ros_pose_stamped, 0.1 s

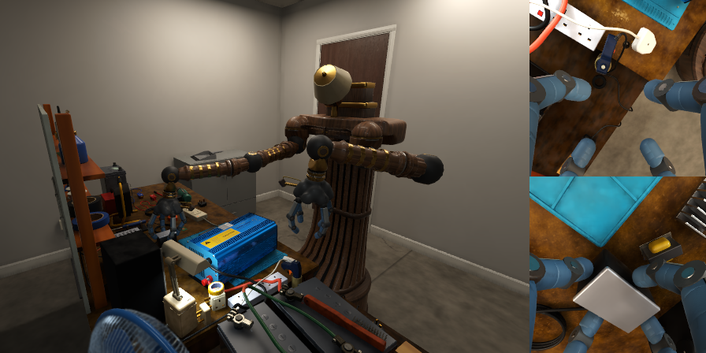R 978 -205 46, 16 0 -99, 99 0 16, 81, tips 0 -49 179, 35 0 179, 0 52 179, -36 0 179. L 682 404 232, -2 -11 -99, -22 -97 11, 82, tips 0 51 179, 51 0 179, 0 -51 179, -51 0 179. Camera 1349 966 663, -61 -74 -28, -77 64 0
right_pose: {position: {x: 0.9776, y: -0.2049, z: 0.0456}, orientation: {x: 0.704, y: 0.705, z: 0.058, w: 0.058}}
right_gripper: {position: 0.0810}
right_thumb: {thumb_x: 0.0000, thumb_y: -0.0488, thumb_z: 0.1790}
right_index: {index_x: 0.0349, index_y: 0.0001, index_z: 0.1794}
right_middle: {middle_x: 0.0004, middle_y: 0.0518, middle_z: 0.1795}
right_ring: {ring_x: -0.0361, ring_y: 0.0000, ring_z: 0.1792}
left_pose: {position: {x: 0.6817, y: 0.4043, z: 0.2318}, orientation: {x: 0.992, y: -0.111, z: -0.002, w: 0.053}}
left_gripper: {position: 0.0824}
left_thumb: {thumb_x: 0.0000, thumb_y: 0.0509, thumb_z: 0.1789}
left_index: {index_x: 0.0513, index_y: 0.0001, index_z: 0.1786}
left_middle: {middle_x: -0.0001, middle_y: -0.0511, middle_z: 0.1790}
left_ring: {ring_x: -0.0514, ring_y: -0.0001, ring_z: 0.1793}

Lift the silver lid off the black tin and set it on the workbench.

right_pose: {position: {x: 0.9781, y: -0.2049, z: 0.0444}, orientation: {x: 0.704, y: 0.705, z: 0.058, w: 0.058}}
right_gripper: {position: 0.0777}
right_thumb: {thumb_x: 0.0000, thumb_y: -0.0468, thumb_z: 0.1790}
right_index: {index_x: 0.0329, index_y: 0.0001, index_z: 0.1784}
right_middle: {middle_x: 0.0004, middle_y: 0.0488, middle_z: 0.1785}
right_ring: {ring_x: -0.0331, ring_y: 0.0000, ring_z: 0.1782}
left_pose: {position: {x: 0.6818, y: 0.4041, z: 0.2319}, orientation: {x: 0.992, y: -0.111, z: -0.002, w: 0.053}}
left_gripper: {position: 0.0825}
left_thumb: {thumb_x: 0.0000, thumb_y: 0.0510, thumb_z: 0.1791}
left_index: {index_x: 0.0510, index_y: 0.0001, index_z: 0.1786}
left_middle: {middle_x: 0.0000, middle_y: -0.0517, middle_z: 0.1791}
left_ring: {ring_x: -0.0513, ring_y: 0.0000, ring_z: 0.1794}
